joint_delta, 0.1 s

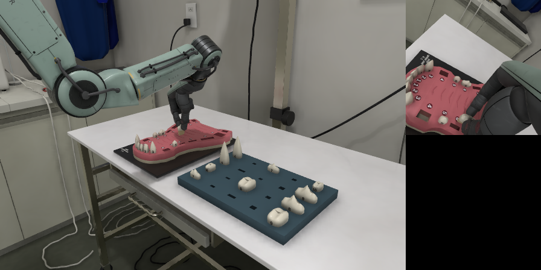R joints -5 19 85 37 -98 -78, 565 168 872, 0 -1 -100, 0 100 -1, 0, tips 19 41 149, 22 67 151, 8 53 78, -13 50 69. Torso joints 717. Camera 138 -660 1209, 48 79 -38, 85 -53 -3

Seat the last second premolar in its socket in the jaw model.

R499503483503507489500t501507498i501493498m500500499r500500501
